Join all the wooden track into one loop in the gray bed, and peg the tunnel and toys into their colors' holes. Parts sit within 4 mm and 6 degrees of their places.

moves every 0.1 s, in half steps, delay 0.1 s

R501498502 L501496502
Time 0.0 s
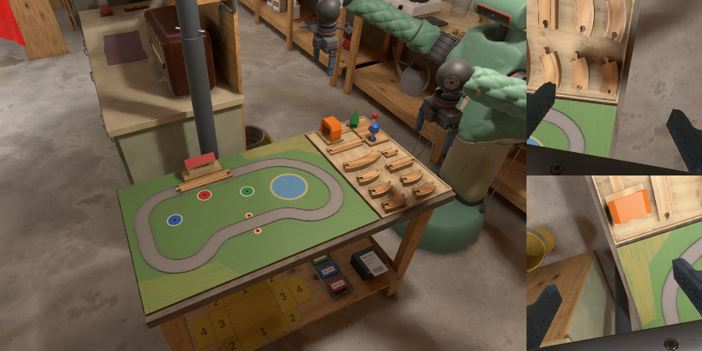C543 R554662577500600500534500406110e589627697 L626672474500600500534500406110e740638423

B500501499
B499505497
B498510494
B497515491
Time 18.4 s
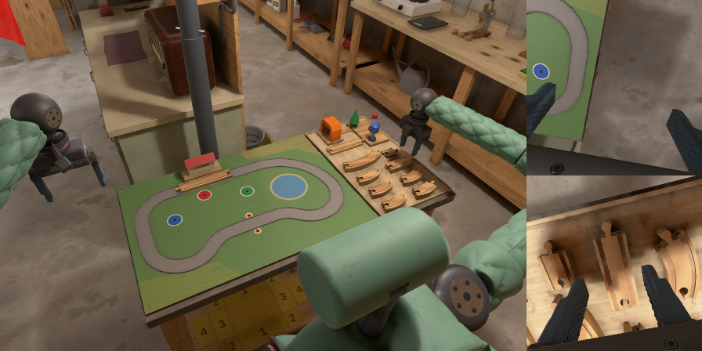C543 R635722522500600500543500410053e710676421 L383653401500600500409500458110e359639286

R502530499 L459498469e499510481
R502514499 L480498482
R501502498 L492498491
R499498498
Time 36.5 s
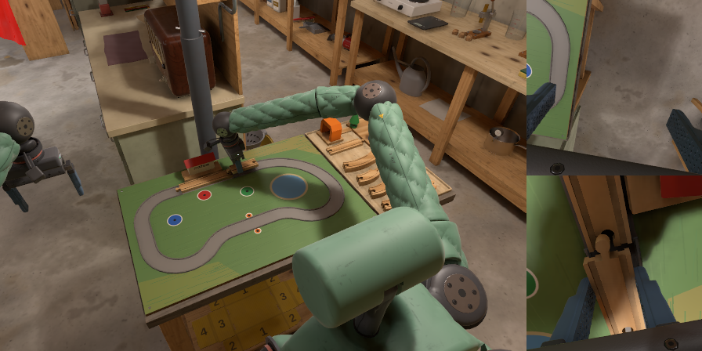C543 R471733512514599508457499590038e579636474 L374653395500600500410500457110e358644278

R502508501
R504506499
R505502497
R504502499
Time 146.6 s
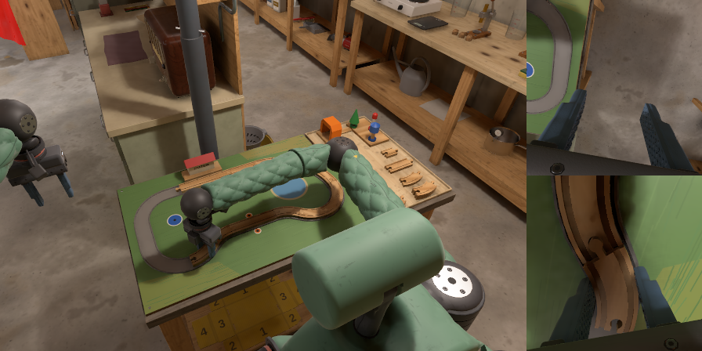C543 R452736417500600499582500443039e562688478 L375653396500600500410500457055e362634276

R502504499
R502500499
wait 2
R502500499500500500515
hold
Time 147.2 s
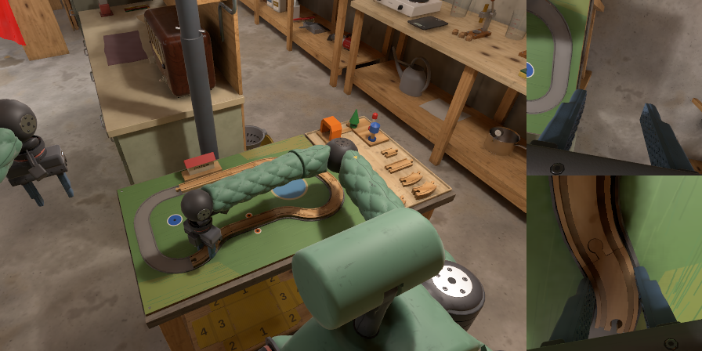C543 R452737417500600499582500443039e562689478 L375653396500600500410500457055e362634276

hold
hold
R500496500
R500492500
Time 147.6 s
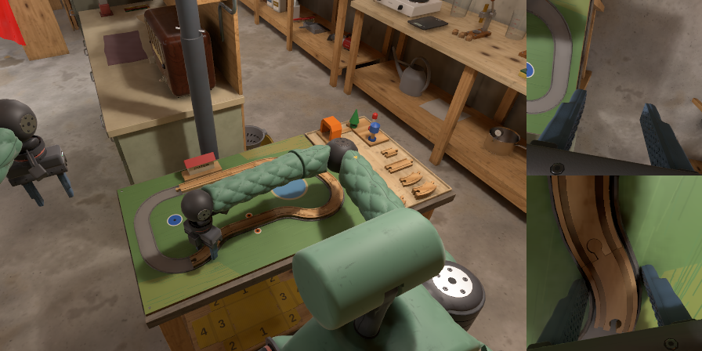C543 R452737417500600500582500443054e562689478 L375653396500600500410500457055e362634276

R502478499
R506458500
R521442508
R542434519500502500500
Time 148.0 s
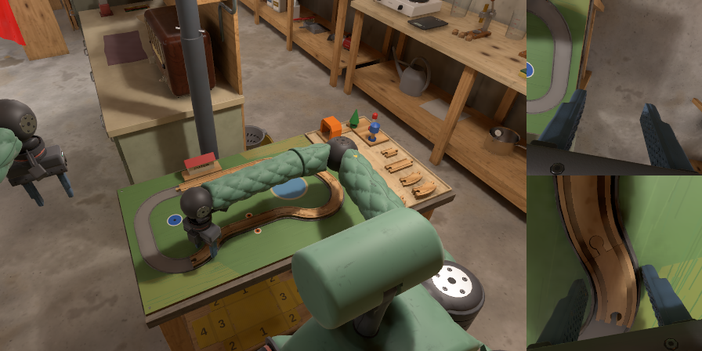C543 R452733417500600499582500443054e562687478 L375653397500600500410500457055e362634276

R573432530500504500500e568468516 Le500498508
R598432543500506500500e597466518
R614434550500506500500e618472518
R622438555500506500500e631482514
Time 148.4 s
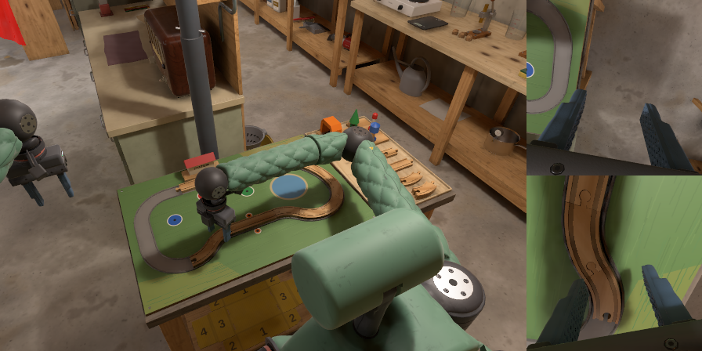C543 R466719423499600500580500441054e577679481 L375653397500600500410500457055e362634276

R625448556500506500500e634482504
R626472554501506498500
R627482556499506498500
R625490558498506499500
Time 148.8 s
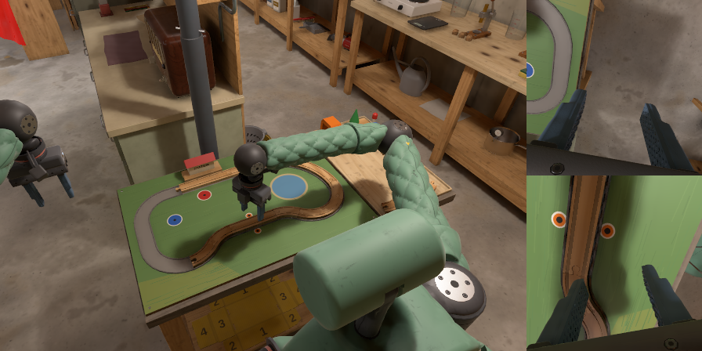C543 R492709435499600500578501437054e606676482 L375653396500600500410500457055e362635276

R627498558500506500500e645512474
R623498555501506498500e637508465 Le497496510
R625498556501506498500e640508456
R627502556501506498500e639514447
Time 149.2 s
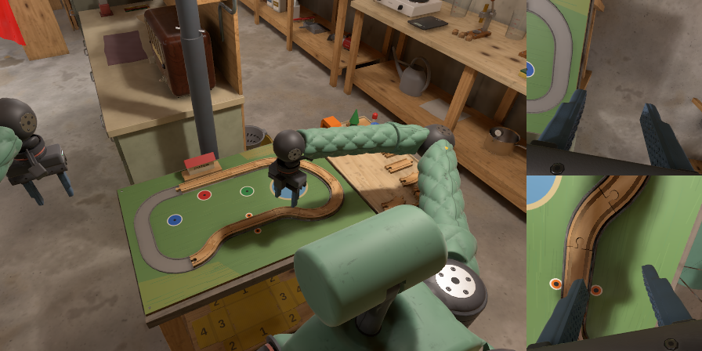C543 R518708447499600499575500434054e638677477 L375652397500600500410500457055e362633276

R623494555501506498500
R622498555500506500500
R622500555500506500500
R625498556501506498500
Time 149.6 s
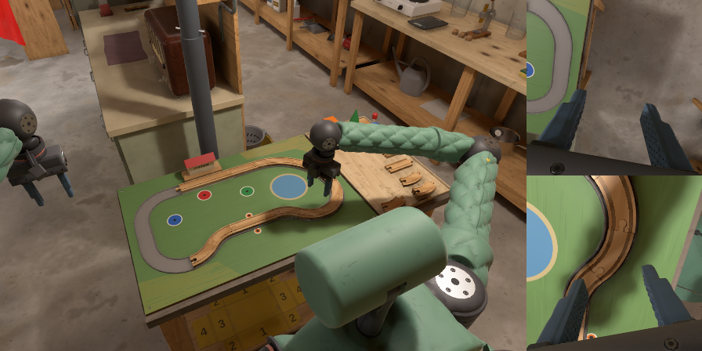C543 R544708459499600499572500431054e668679463 L375653396500600500410500457055e362634276

R625498556501506498500
R622498555502506501500e591500418
R625498558502506501500e588496415
R623498555501506498500
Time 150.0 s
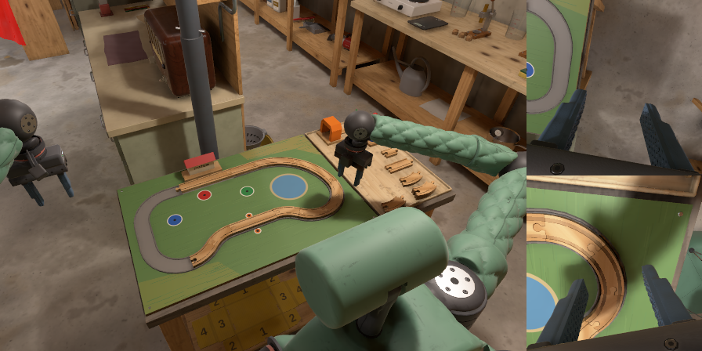C543 R571709471499600499569500427054e691680445 L375653397500600500410500457055e362634276

R623500555501506498500
R625504556500506500500
R622512555500506500500
R623528557501506498500
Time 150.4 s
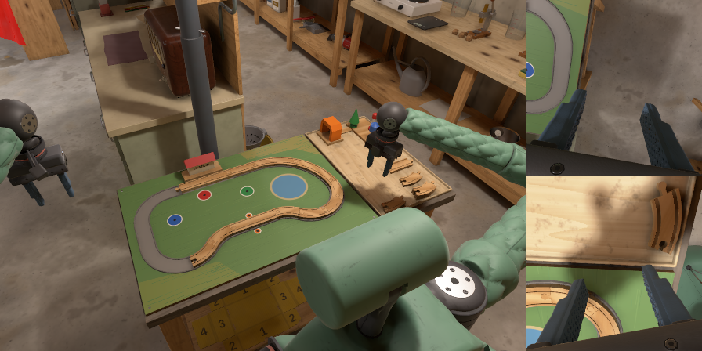C543 R597709482499600499566500425054e707680426 L375653397500600500410500457055e362634276

R623542557502506499500
R622550555502506499500
R613554550502506499500
R594556542500506500500
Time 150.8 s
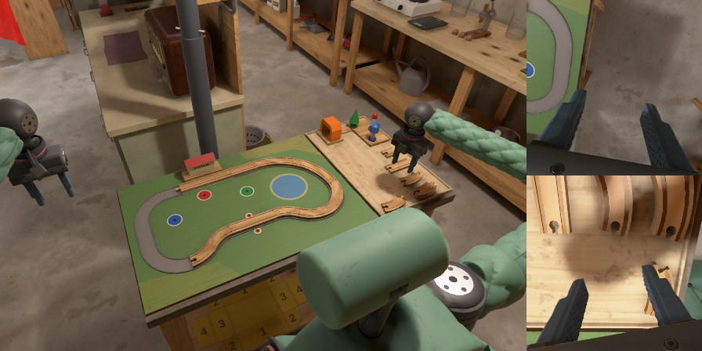C543 R623717494500600500562500422054e717680411 L376653397500600500410500457055e362634276

R566552530
R537546515
R515534506502500499500
R504516501
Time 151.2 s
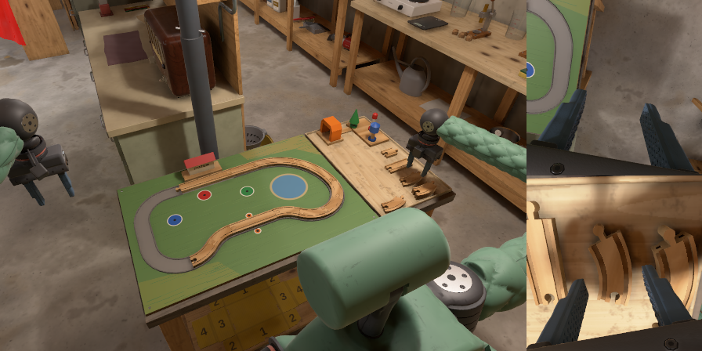C543 R639729501499600499560500420054e720679404 L376653397500600500410500457055e362634276

R499504498
hold
hold
hold
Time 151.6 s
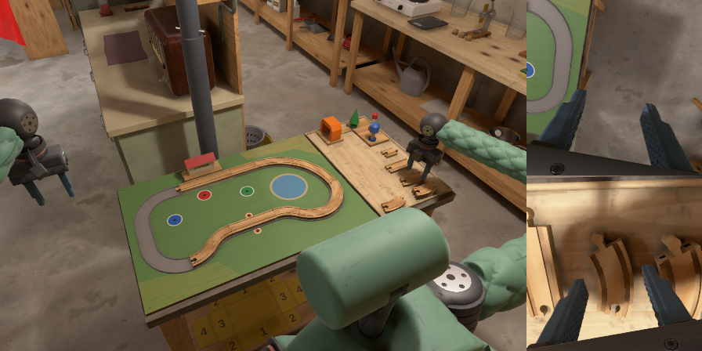C543 R639732502500600500560500420054e720679404 L376653397500600500410500457055e362634276

hold
hold
R495496496
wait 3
R501508498
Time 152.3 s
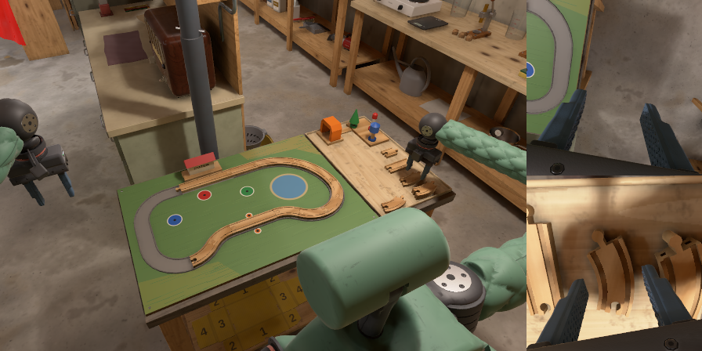C543 R639732501500600500560500420054e720680404 L376653397500600500410500457055e362634276

R501520498
R500526500
R500524500
R499516498
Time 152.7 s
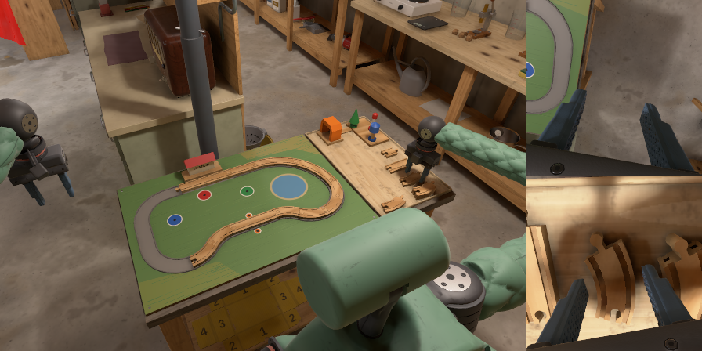C543 R639736502500600500560500420054e720680404 L376653397500600500410500457055e362634276

R499504498500502500471
hold
hold
hold
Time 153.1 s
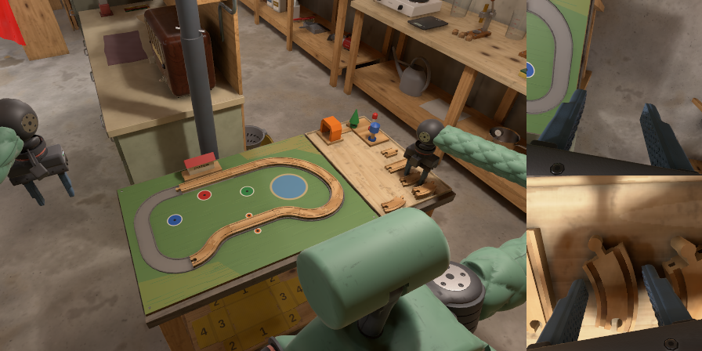C543 R639739502500600500559500420050e720680405 L376653397500600500410500457055e362634276

hold
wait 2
R501492498
R499484498
R497468497
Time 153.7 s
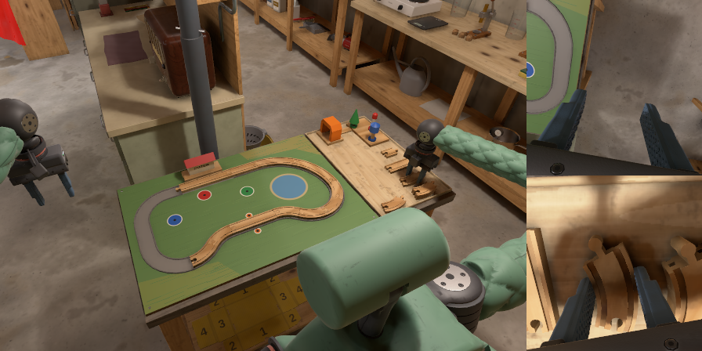C543 R639738502500600500559500420039e720680405 L376653397500600500410500457055e362634276

R492452493
R473440484
R449432475500502500500
R420430460500506500500
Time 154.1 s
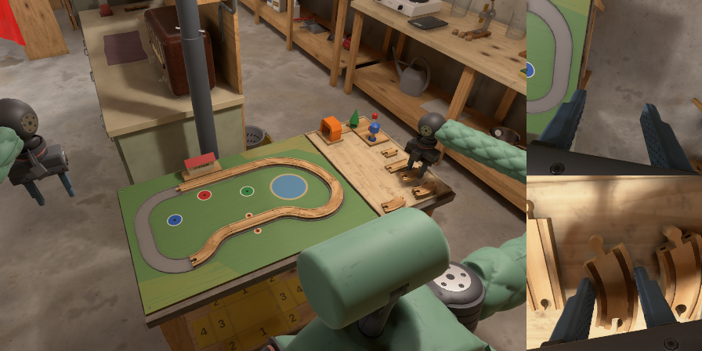C543 R636730500500600500559500420039e719679405 L376653397500600500410500457055e362634276

R398432449500508500500
R385436443500508500500
R380440442498506499500e455504576 Le500498506
R378456439498508499500
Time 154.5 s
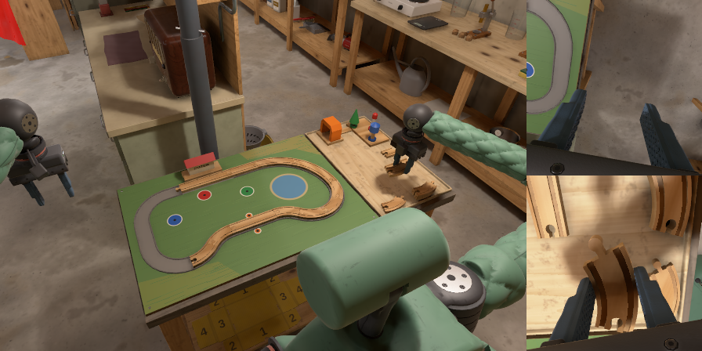C543 R616716491500600501555501417039e715681414 L376653397500600500410500457055e362634276

R371468435499508502500
R369482436500508500500
R380494442499508502500
R378498441499508502500e420500589
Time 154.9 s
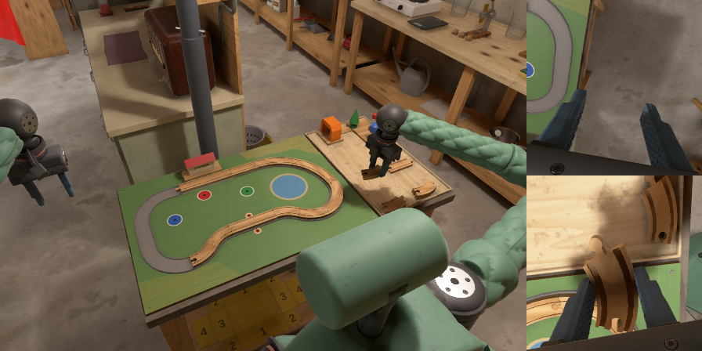C543 R590710479500600500550500414039e704681431 L375653397500600500410500457055e362634277

R384500441500508500500e414496587
R382498440500508500500e403494590
R378498439499508502500
R378496441498508501500
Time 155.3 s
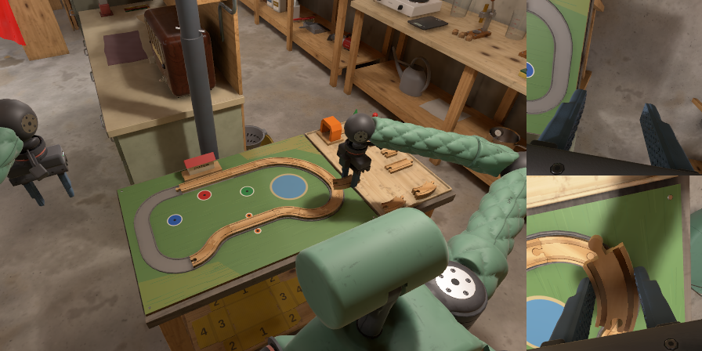C543 R565710467501600501545500411039e686680449 L375653397500600500410500457055e362635276

R383498443498508501500
R383498443499506502500e374492573
R384498441500506500500
R382496440500508500500
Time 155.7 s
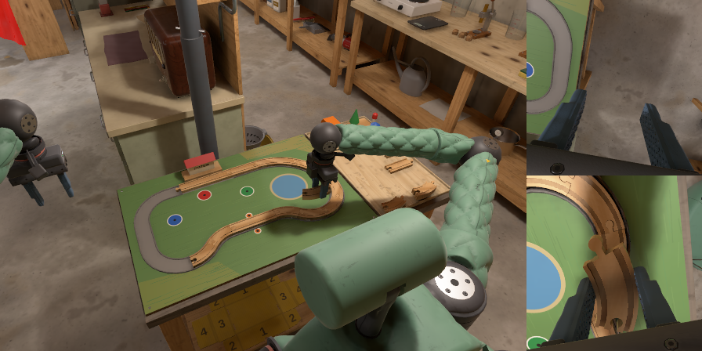C543 R538710455500600500540500408039e661679467 L375653397500600500410500457055e362635276

R380498440499508502500
R382498442501508502500
R383498443501508502500e352490534
R382496440499508502500e353486525
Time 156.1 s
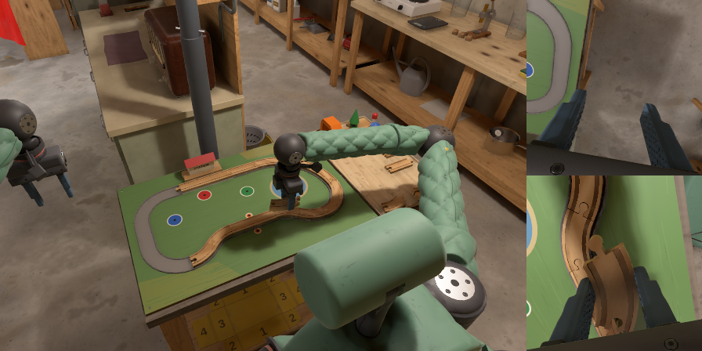C543 R513710443501600500535500406039e631677479 L375653396500600500410500457055e362634276

R382496440499508502500
R382496442499508502500
R383496443499508502500
R382498440500508500500
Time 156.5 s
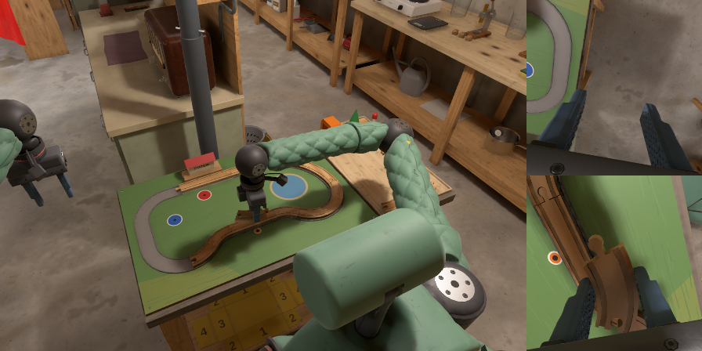C543 R487710431500600500529500404039e599674483 L375653396500600500410500457055e362634276

R382498440500508500500e355490482
R382500440499508502500
R383504443501508502500
R385516443501508502500
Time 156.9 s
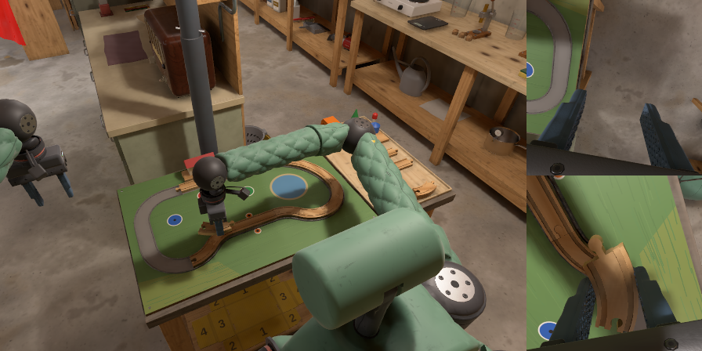C543 R461710418501600500523499403039e569671480 L375653396500600500410500457055e362634276

R394528448499506502500
R416542459499504502500
R440550472499504502500e436528475
R469554485
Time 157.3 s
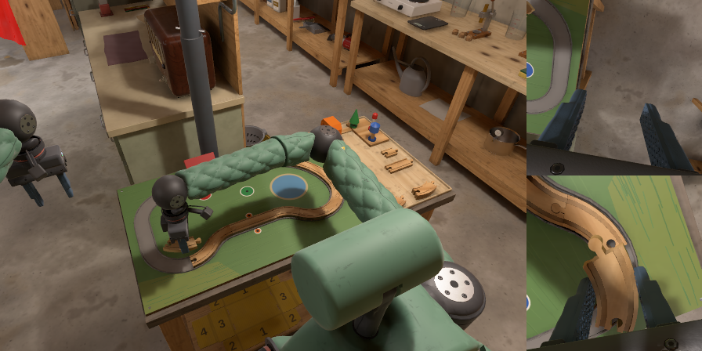C543 R438716407501600500518500402039e545674472 L375653396500600500410500457055e362634277

R490552493
R500548500
R502540501
R502524501
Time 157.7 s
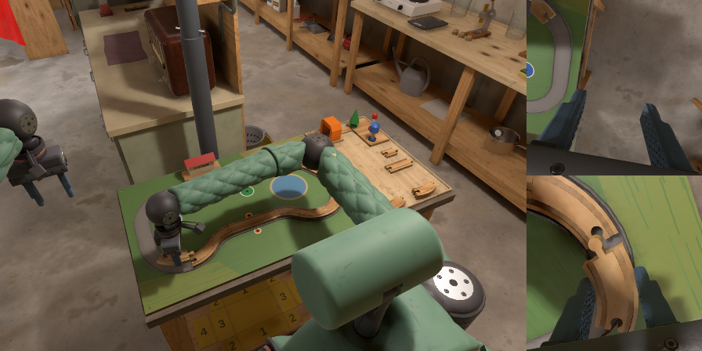C543 R433728405500600500517500402039e540680471 L375653396500600500410500457055e362634276

R502512499
hold
hold
R502498501
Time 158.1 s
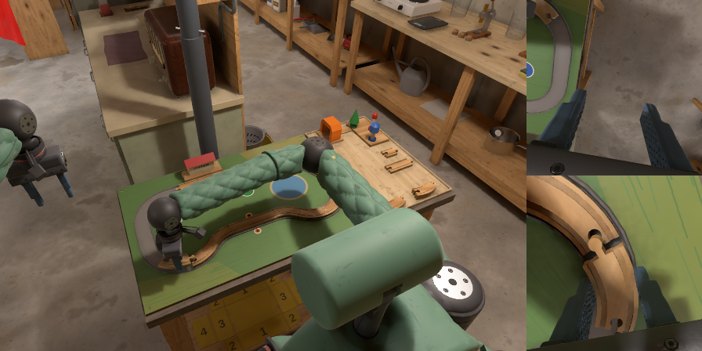C543 R433732405500600500517500402039e540682471 L375653396500600500410500457055e362634276

hold
hold
R502496499
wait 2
R504496499
R506496500
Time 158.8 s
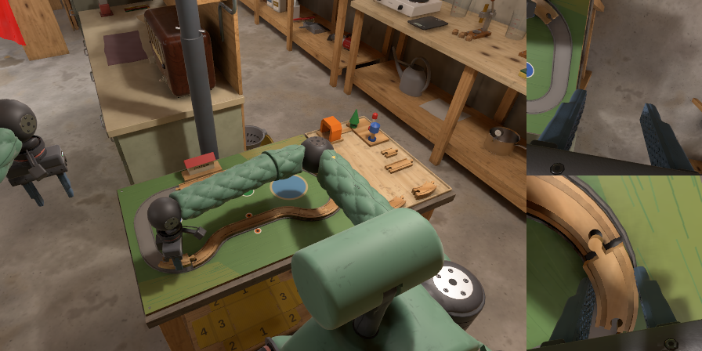C543 R433732405500600500517500402039e541682471 L375653396500600500410500457055e362634276

hold
R504498499
hold
hold
R502498501501502502500
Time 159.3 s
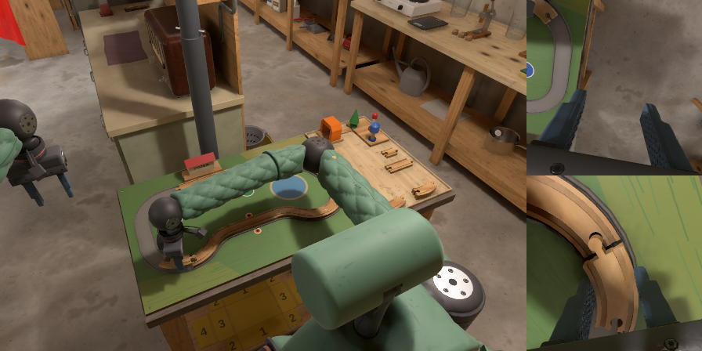C543 R434732405500600500517500402039e541682471 L375653396500600500410500457055e362634276

R502500501
R502502501
R502502501
R502502499
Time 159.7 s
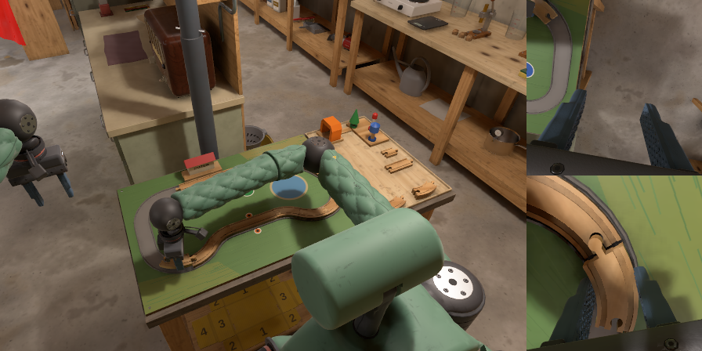C543 R434733406499600500516500401039e541682471 L375653396500600500410500457055e362634276

R502504499
R502510499
R502512499
R502512501
